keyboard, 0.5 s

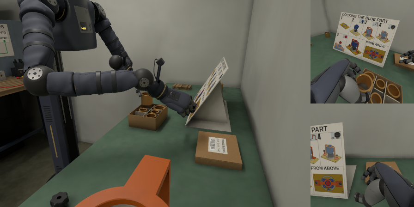R 116 274 696, 31 74 59, 88 0 -47, 22, tips 16 21 124, 15 73 125, 6 43 74, -10 41 65, -22 39 59. L -43 265 887, 27 75 -61, -91 0 -41, 33, tips 14 -14 124, 14 -79 125, 6 -45 63, -10 -43 56, -22 -42 51. Base. Camera 385, 0 34 94, 100 1 0

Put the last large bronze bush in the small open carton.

L> d1 f13 x16 thumb 2 0 1
